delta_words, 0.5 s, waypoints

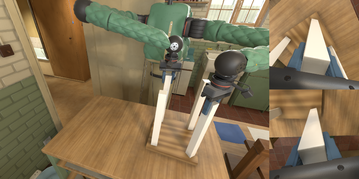R 203 358 678, 0 100 0, -100 0 10, 36. L 325 357 423, 0 100 0, -90 0 -43, 36. Camera 700, 2 53 85, 100 -3 0

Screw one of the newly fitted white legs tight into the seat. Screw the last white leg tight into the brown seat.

R right 1 near 1 cw 49 close 9 L right 0 cw 49 close 10
